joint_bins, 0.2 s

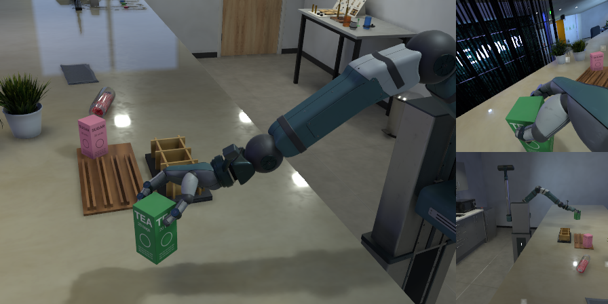R joints 105 40 88 -14 70, -95 -747 1196, 39 -76 -52, -89 -45 0, 53, tips 15 12 124, 24 80 126, 6 80 125. Torso joints 763. Base. Camera 584 -937 1712, -79 39 -48, 42 91 5

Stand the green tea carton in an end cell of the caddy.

127 128 128 128 128 102 128 128 128 128 128 128 128 128 128 128 130 128 120
